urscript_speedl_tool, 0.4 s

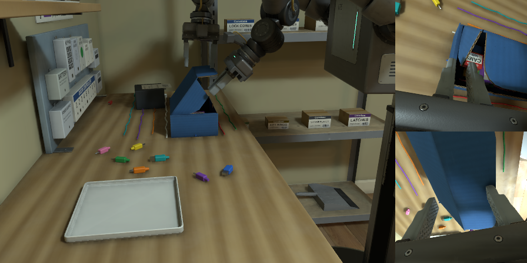R 2 171 1126, -6 97 -22, 99 9 10, 70. L 41 227 1014, -71 70 3, -9 -13 99, 16. Base. Camera 371, -1 33 94, 100 2 0

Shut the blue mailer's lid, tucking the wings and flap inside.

speedl(in_tool([0.001, 0.002, 0.004, 0.00, 0.00, 0.00]), a=5) # right
rq_move(93) # right
speedl(in_tool([0.071, -0.096, 0.020, -0.33, -0.67, -0.29]), a=5) # left
rq_move(152) # left
set_base([0.000, 0.000, 0.000])
